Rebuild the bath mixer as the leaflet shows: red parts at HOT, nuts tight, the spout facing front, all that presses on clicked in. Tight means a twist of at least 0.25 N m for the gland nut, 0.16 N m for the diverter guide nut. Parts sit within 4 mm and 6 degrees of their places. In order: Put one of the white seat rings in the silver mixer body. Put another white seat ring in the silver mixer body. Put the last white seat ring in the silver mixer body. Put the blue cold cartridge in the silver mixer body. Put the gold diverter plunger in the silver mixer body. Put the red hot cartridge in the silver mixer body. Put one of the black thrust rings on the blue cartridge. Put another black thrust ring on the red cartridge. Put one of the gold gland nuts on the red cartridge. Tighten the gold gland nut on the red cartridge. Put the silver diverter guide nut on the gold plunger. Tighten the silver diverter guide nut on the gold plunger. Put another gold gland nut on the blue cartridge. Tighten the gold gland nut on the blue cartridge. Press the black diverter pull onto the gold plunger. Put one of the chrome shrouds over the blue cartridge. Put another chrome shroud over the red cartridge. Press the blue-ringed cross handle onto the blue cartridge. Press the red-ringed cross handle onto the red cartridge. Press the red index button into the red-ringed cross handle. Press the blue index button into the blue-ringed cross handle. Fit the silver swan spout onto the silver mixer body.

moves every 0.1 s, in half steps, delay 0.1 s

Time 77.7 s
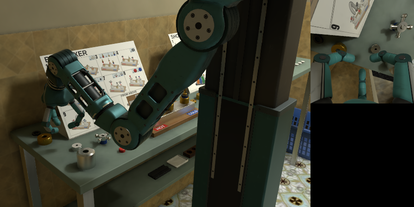C522 R427610472500600500562500421040t500472636i524514636m476514636e486589432

hold
hold
R492494502
R480486504
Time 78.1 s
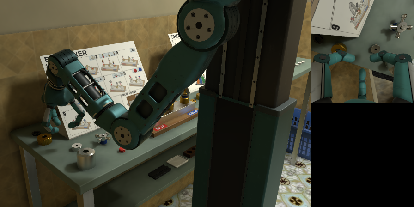C522 R427609472500600500562500421040t500472636i524514636m476514636e486589432

R459482510
R438482517
R419486522500502500500
R409492526
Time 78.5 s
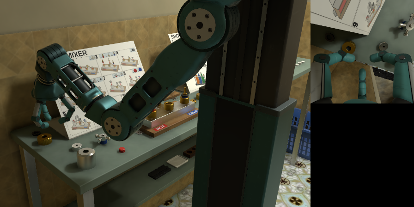C522 R415606476501600500562500421040t500472636i524514636m476514636e477581436

R413502524500502502500
R424512519
R442528516
R456542515
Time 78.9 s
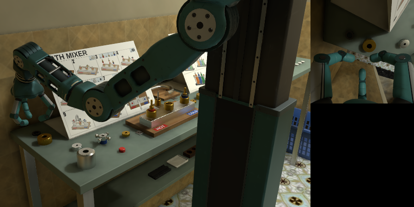C522 R399608480501600500561500421040t500472636i524514636m476514636e466570439

R477546527
R492542540
R500536553
R505532554
